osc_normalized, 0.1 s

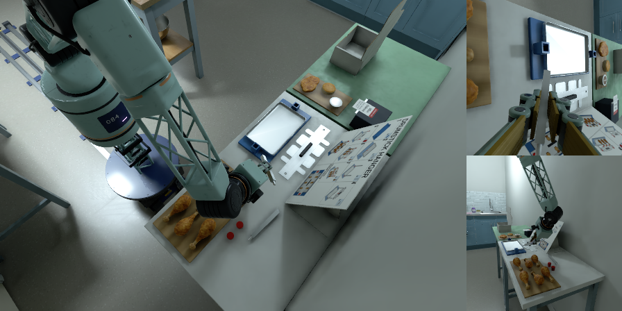R 800 202 124, -7 70 -71, 18 71 69, 13. Base. Camera 982 -157 956, -32 35 -88, 74 67 -1

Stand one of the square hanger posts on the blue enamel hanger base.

[-0.025, 0.017, 0.009, 0.021, -0.089, 0.074, 1.00, 0.000, 0.000, 0.000]
